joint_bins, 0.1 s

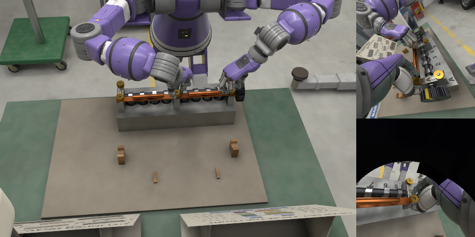R joints 121 31 -86 88 131 -96 -87, 427 -62 159, 0 0 -100, -86 51 0, 21, tips 15 30 124, 24 67 126, 6 65 125, -10 40 66. L joints 139 62 -105 120 116 -55 -23, 419 125 159, -1 1 -100, -25 97 1, 28, tips 15 -25 124, 24 -68 125, 7 -69 125, -10 -40 64. Torso joints 429. Base. Camera 1261 -134 1001, -65 6 -76, 8 100 1

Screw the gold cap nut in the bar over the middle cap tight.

131 139 124 141 125 150 155 11 129 131 127 128 127 128 128 126 127 128 128 128 136 129 121 142 94 130 186 56 128 128 128 128 129 128 128 128 128 128 128 128 129 128 128 128
